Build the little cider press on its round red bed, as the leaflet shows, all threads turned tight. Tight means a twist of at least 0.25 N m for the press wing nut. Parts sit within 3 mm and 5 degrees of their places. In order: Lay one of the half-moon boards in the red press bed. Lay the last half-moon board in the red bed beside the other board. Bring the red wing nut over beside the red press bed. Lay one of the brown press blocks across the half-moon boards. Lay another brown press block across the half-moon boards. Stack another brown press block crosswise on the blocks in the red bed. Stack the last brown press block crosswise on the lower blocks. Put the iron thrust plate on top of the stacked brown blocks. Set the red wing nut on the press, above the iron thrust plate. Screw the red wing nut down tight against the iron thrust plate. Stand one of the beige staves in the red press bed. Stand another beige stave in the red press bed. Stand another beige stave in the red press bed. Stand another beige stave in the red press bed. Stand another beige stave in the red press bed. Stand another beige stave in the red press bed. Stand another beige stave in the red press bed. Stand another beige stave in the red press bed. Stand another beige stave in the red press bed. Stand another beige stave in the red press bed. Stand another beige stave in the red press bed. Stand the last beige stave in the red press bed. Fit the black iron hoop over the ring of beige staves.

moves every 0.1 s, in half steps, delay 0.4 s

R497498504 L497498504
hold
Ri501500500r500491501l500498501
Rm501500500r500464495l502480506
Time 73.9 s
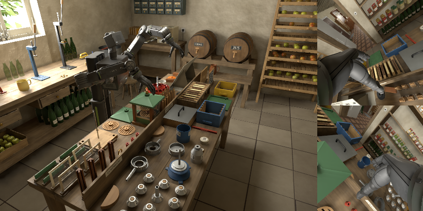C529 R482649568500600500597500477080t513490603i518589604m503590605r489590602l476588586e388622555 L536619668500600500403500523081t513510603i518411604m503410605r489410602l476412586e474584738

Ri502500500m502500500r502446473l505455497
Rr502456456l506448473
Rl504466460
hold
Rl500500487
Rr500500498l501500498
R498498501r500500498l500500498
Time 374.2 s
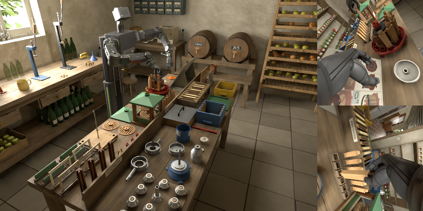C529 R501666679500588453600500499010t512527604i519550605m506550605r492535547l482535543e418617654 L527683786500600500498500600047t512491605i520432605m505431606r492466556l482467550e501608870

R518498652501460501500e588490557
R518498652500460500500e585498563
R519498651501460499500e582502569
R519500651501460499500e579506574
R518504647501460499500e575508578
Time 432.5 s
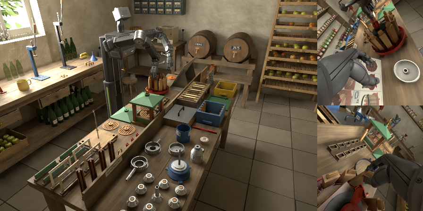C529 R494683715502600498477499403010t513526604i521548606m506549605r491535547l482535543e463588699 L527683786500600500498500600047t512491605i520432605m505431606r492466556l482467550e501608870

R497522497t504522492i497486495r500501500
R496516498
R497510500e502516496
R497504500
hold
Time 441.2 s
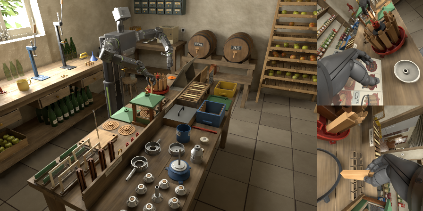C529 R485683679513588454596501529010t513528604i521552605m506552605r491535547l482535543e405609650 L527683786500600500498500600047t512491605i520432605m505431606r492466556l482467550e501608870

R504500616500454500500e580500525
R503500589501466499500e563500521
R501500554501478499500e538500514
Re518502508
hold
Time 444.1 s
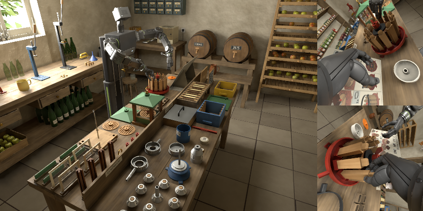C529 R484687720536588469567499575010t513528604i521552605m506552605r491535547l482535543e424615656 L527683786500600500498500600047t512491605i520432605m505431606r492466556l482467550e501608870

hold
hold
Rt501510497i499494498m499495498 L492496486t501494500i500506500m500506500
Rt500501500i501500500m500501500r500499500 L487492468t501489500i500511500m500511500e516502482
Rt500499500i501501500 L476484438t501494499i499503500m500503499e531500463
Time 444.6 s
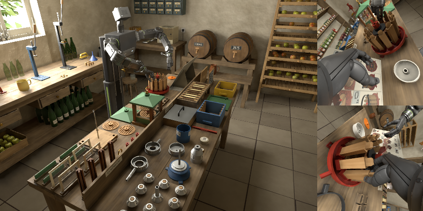C529 R484690720536588469567499575010t513528604i520552605m506552605r491535547l482535543e424617656 L527683786500600500498500600047t512491605i520432605m505431606r492466556l482467550e501608870

Rt500499500i501502500m501502500 L465480412t500499500i500501500m500502500
R499492499t500499500i500502500m500502500 L456476393500492500500t500497500i500503500m500504500
R499482499t500498500i500503500m500503500 L452474386500482500500m500505500
R499464499t500495500i500505500m500505500r500500502l500498502 L456474391500462500500t500496500
R503452494500502500500t500497500i500502500m500501500r500499503l501498503 L463476395499442499500t500494499i499503500m500503499r500500499
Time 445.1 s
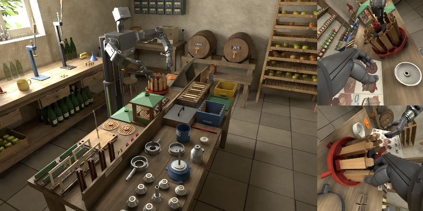C529 R484690720536588469567499575013t513526605i520552605m506553605r491535547l482535543e424617656 L525682782500600500498500600031t513483605i520439605m505439605r492466556l482467550e503608868

R519444485504512504500t500497500i500502500m500502500l500499504e504448499 L477476401497422500500t501486496i499507498m500507497r500500498l500500498
R541444471508522509500r500499505l500499503e511444503 L493476403496408498500t500498500i500501500m500501500r500500499l501500500
R568450453514536512500e522442509 L505476405494402497500t499503501i501498500m500498501r500500501l500500501
R589458437519548515500l500500501 L514476406494398497500t499507502
R599466425523556517500r500500502l501500501 L517478406494398497500r500500501e525510352
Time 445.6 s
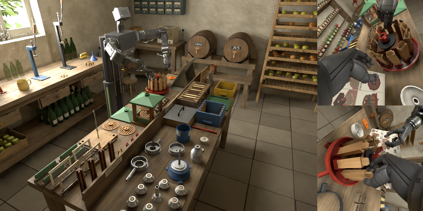C529 R485686720536588469567499575022t513522605i520557605m506557605r491535549l482534544e424614655 L518678762500600503483497598024t513479604i520442605m505442605r492466556l482467550e512607853

R600478419526560517500l501500501 L515478407496398498500e517482338
R587500412526562514500l501500501 L515480410499402499500e503454332
R572522404528562510500r500500501l500500502 L513478417500408497500e489438334
R554548396529562508500 L511482433500424497500e479440359
R543566393529560505500 L509484451499442496500e475448390
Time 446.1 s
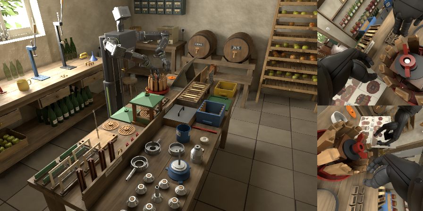C529 R497677711521593471582500557024t513521605i520558605m506558605r492533554l482533548e427604657 L519674743499600501428499570023t513478604i520442605m505443605r492466556l482467550e519611831

R536576394528560504500 L505490471500464497500e480464431
R531576401527556503500
R523564419523546501500
R517548438516534499500
R509528462509522498500
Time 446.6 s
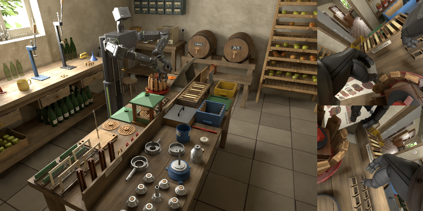C529 R511682693503599485598500519024t513521605i520558605m506558605r492533555l482533550e429607658 L521671728500600500402500520024t513479604i520442605m505442605r492466556l482467550e518602802

R502514482 L498498504
hold
hold
hold
hold
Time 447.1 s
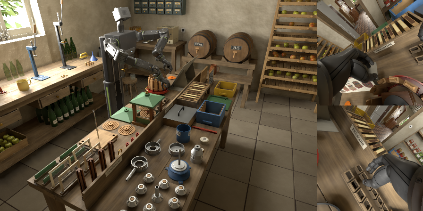C529 R516694678500600499599500490024t513521605i520558605m506558605r492533556l482533550e429615658 L522670726500600500401500512024t513479604i520442605m505442605r492466556l482467550e516599798

hold
hold
R498498504 L500500506
hold
hold
L498500504
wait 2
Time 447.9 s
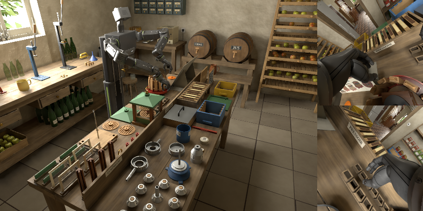C529 R516695677500600500599500488024t513521605i520558605m506558605r492533556l482533550e429616658 L522670726500600500401500512024t513479604i520442605m505442605r492466556l482467550e516599798

B498498500
B492491500
B483480501
B474470502
B467462502
B462456501
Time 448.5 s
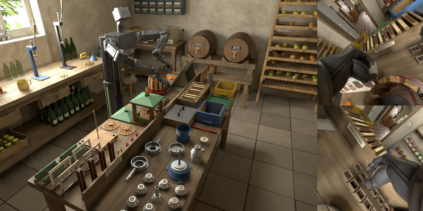C529 R516695677500600500599500488024t513521605i520558605m506558605r492533556l482533550e429616658 L522671726500600500401500512024t513479604i520442605m505442605r492466556l482467550e516599798

B460453501
B461454501
B464458502
B469464501
B477473501
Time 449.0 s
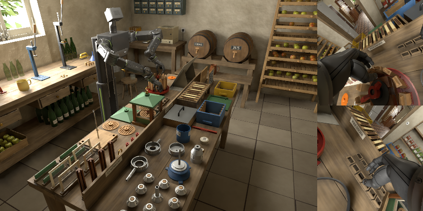C529 R496694669500600500599500488024t513521605i520558605m506558605r492533556l482533550e409616650 L502670719500600500401500512024t513479604i520442605m505442605r492466556l482467550e496599791

B486484500
hold
hold
hold
hold
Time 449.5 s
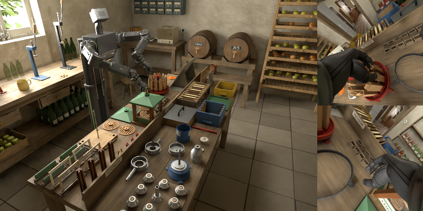C529 R471694659501600500599499489024t513521605i520558605m506558605r492533556l482533550e385616640 L476670709501600501401500511024t513479604i520442605m505442605r492466556l482467550e471599781

hold
hold
hold
hold
hold
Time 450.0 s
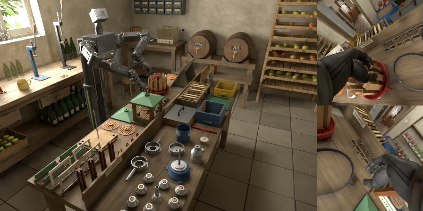C529 R471695659500600500599500489024t513521605i520558605m506558605r492533556l482533550e383616639 L477671709500600500401500511024t512479604i520442605m505442605r492466556l482467550e469599780

hold
hold
hold
R497512503 L497514500e498500491
R499530501 L499534496e493498477
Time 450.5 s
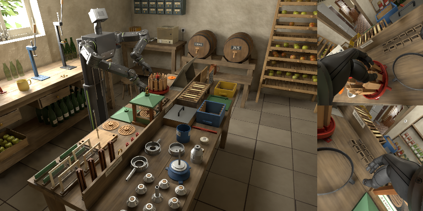C529 R470695659500600500599500489024t513521605i520558605m506558605r492533556l482533550e383616639 L476671708500600500401500511024t513479604i520442605m505442605r492466556l482467550e469599780

R500560500 L499566490e488508460
R501586499 L498592486e487532453
R500598500 L498616483e488564454
R499596499 L498630486
R499576501 L498636486e482594459
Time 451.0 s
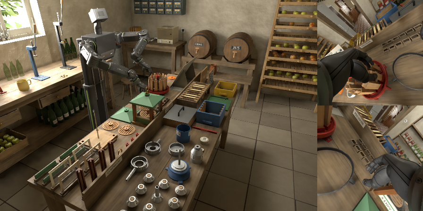C529 R470696659500600500599500489024t513521605i520558605m506558605r492533556l482533550e383617640 L475672708500600500401500511024t513479604i520442605m505442605r492466556l482467550e468599779

R497554503 L498638489
R498530504 L496630490e476608476
L496616493e474604483
L497588497e479586498
L499560501e483562499
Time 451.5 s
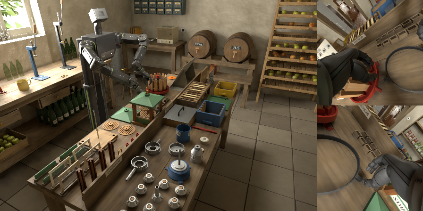C529 R470713658500600500599500489024t513521605i520558605m506558605r492533556l482533550e387627644 L475694705500600501401500511024t513479604i520442605m505442605r492466556l482467550e466610771

L498534504
hold
L499506501
hold
hold
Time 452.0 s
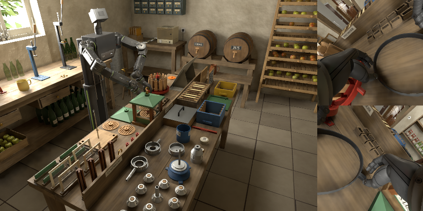C529 R470717658500600500599500489024t513521605i520558605m506558605r492533556l482533550e387630645 L475715703500600501401500511024t513479604i520442605m505442605r492466556l482467550e462627767

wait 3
R497502503
R498508504
R498518504
R498526504t500503500i500497500m500497500
R498530504t500506500i500495500m500495500
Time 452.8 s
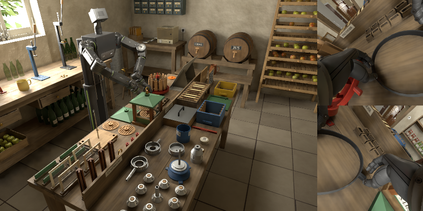C529 R470717658500600500599500489024t513521605i520558605m506558605r492533556l482533550e387630645 L475717703500600500401500511024t513479605i520442605m505442605r492466556l482467550e461630767

R500530506i500495500
R500522506t500505500i499494500m500495500
R498514507t500505500i499494500m500495500
Rt500505500i500494500m500495500
R498502504i500500499m499497500
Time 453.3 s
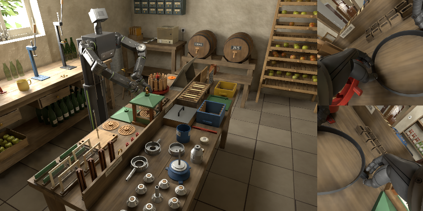C529 R470721658500600500599500489019t513523605i520555605m506555605r492533556l482533550e388633646 L475717703500600500401500511024t513479604i520442605m505442605r492466556l482467550e461630767

Rt502515494i499492497m499494497r500500499l500500499
Rt504529485i497486493m499488493r500500498l501500498
Rt506538476i496480491m499482489r500500497
Rl501500498
Rt505536478i496480491r500500498l501500498
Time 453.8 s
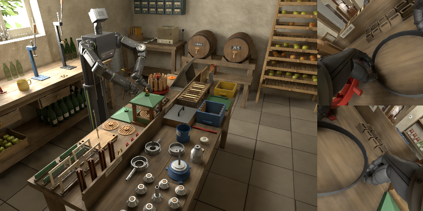C529 R470724659500600500599500489009t513528605i520550606m506550606r492533556l482533550e388635648 L475717703500600500401500511024t513479605i520442605m505442605r492466556l482467550e461630767

Rr500500498
Rr500500498l500500498
hold
Ri496480490r500500498l500500498
hold
Rr500500498l500501498
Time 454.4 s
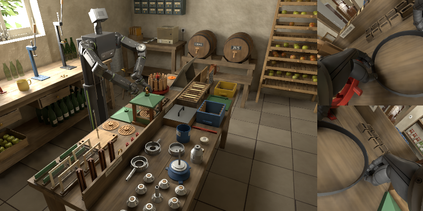C529 R470724659500600500599500489005t512531604i520549605m504549605r492533552l483533547e388635648 L475717703500600500401500511024t513479604i520442605m505442605r492466556l482467550e461630767

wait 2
R497498500 L499498501
R497498494r500501499l500501499 L499498499
R497498484 L499498493
R496498474 L496498487
R495498467 L497498484
R492498464i495480490r500501499 L497500484
R492498464 L498500486
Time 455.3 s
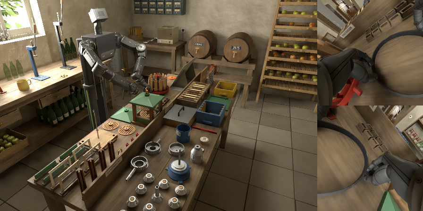C529 R470724658500600500599500489005t512531604i521549605m504549605r492534548l482534543e388635648 L475717703500600500401500511024t513479604i520442605m505442605r492466556l482467550e461630767

R495498467
R494498473 L497498494
R495498480r499501500
hold
hold
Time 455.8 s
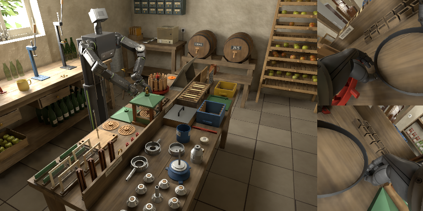C529 R470724652500600500599500489005t512531604i521548605m504549605r492535547l482535543e388634647 L475717699500600500401500511024t513479605i520442605m505442605r492466556l482467550e459630765

R497498500
hold
hold
hold
hold
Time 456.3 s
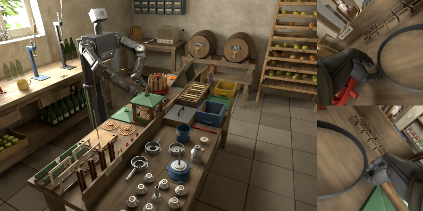C529 R469724648500600500599500489005t512531604i521548605m504549605r491536547l482535543e388632646 L475717699500600500401500511024t513479604i520442605m505442605r492466556l482467550e459631764

Ri495479490r500501500
hold
R497498506
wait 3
L497502503499498499500
L494506503499496499500
L490512504500494500500
L487516504500494500500
L487522504499494501500
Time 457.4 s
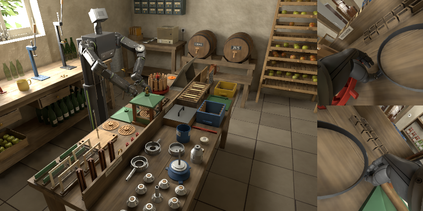C529 R469724648500600500599500489005t511531604i518548605m504549605r491536547l482535543e388632646 L475717699500600500401500511024t513479605i520442605m505442605r492466556l482467550e459631764

L490526504t500496500i500502500m500503500
L493526501t500494500i500504500m500505500
L496522498500498500500m500505500
L497516497t500495500i500504500m500505500
Lt500496500i500504500m500503500
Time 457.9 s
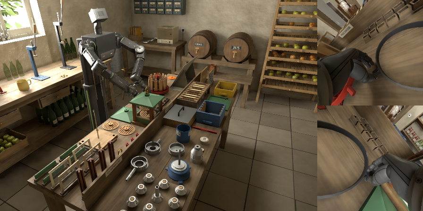C529 R469724648500600500599500489005t511531604i518548605m504549605r491536547l482535543e388632646 L473720699500600500400500508024t513479605i520442605m505442605r492466556l482467550e458633763

Lt500496500i500504500m500500499
Lt500495500i500504501m500499500
L499500501t500500499i500504500e497512503
Lt501493498i499503499m500503499e498516507
Re510494505 Lt502478490i498511495m499511495r500500498l501500498
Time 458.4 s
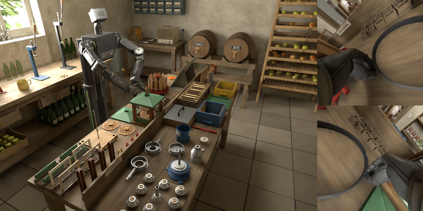C529 R469724648500600500599500489005t511531604i518548605m504549605r491536547l482535543e388632646 L473724698500600500400500506011t513472605i520448605m505448606r492466556l482467550e455636762

Lt505465481i497517492m499517492
Lt506463477i497519491m499517491r500500497
Ll501500498
Li497519491r500500498
Lt507468481i500518492m502515492r500500498l500500498
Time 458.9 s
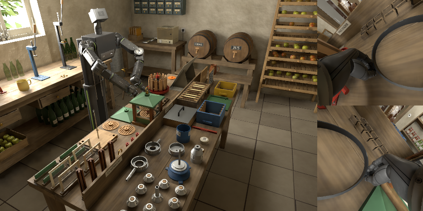C529 R469724648500600500599500489005t511531604i518548605m504549605r491536547l482535543e388632646 L472724698500600500400500506008t513470604i520449605m505449605r492466555l482467550e455638763

Lt508465478i501520491m503517491r500500498l500500498
Lr500500498l500500498
Lt504471484i498516493m500514493r500500498l500500498
Lt504474487i500514494m499512494r500500498
Lr500499498l500499498
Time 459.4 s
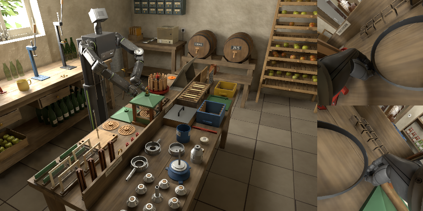C529 R469724648500600500599500489005t511531604i518548605m504549605r491536547l482535543e389632647 L472724698500600500400500507006t510468604i517450605m502450604r492466552l483467547e455638763

hold
hold
Lr500499499l500499499
L499496501
hold
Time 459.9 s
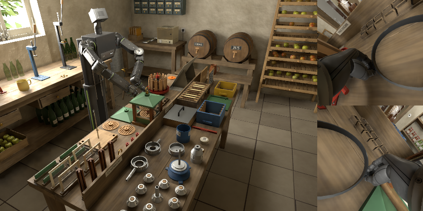C529 R469724648500600500599500489005t511531604i518548605m504549605r491536547l482535543e389632647 L472724698500600500400500506006t512468604i519450605m506449604r492466549l482467544e455638763

hold
R497490503 L500490503r499499499
R496482504 L500482503
R494464505 L498464504
R494446508 L495448507
R488426514 L489426512
R482410519 L484410518500502500500t504471485i498516493m499514493
R475398523 L479396522t505468482i498518492m499516492e536428522
R473390527500502500500 L477390526500502500500t506465479i498519491m499517491e535406517
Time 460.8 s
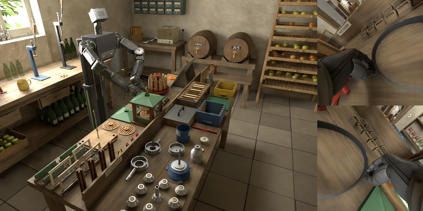C529 R469722648500600500599500489005t511531604i518548605m504549605r491536547l482535543e388630646 L473722698500600500400500506006t512468604i519450605m505449605r491464547l482465543e456637763

R477386534500504500500 L483386532500504500500e530388513
R484386542500506500500 L494388538e527380521
R497390551500506500500e489462491 L510390547500508500500i498519491e522374531
R508394557500508500500e507450499 L526394555500508500500e522384548
R518398565500510500500e522450507 L535398560500512500500m495517490e518390562
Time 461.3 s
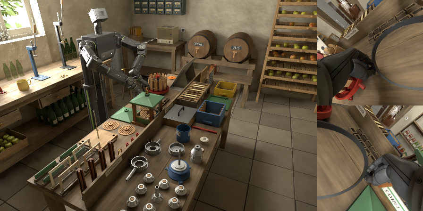C529 R466706651500600500599499488005t511531604i518548605m504549605r491536547l482535543e381621639 L470706701500600500400500507006t512468604i520450605m503450604r491464547l482465543e462626768

R523402571500512500500 L544402563501512501500e513402571
R529412577500514500500 L552412569501514501500t504464478i495517492e511416584
R533424584500514500500 L557424575501516501500
R536442591500516500500 L564444583500518500500
R538460595500518500500 L568462590500518500500t507465479i499520491
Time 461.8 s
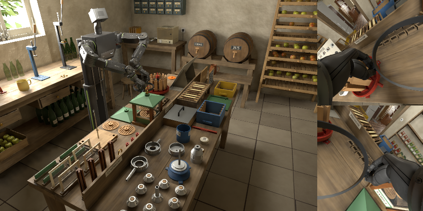C529 R466685659501600499599499483005t511531604i518548605m504549605r491536547l482535543e378611637 L472685709501600499401501512006t513469604i522451605m509450604r491464547l482465543e468603775

R539476600500518500500e579494552 L569476591500518500500e507502621
R539486600500518500500e581498559 L569486591500518500500e502516622
R539494603500518500500e583502565 L566494591500518500500t505464478i496517491e497530622
R537496604500518500500e581506572 L565496590501518499500e491536613
R536498605500518500500e578508578 L565498590500518497500e485534608
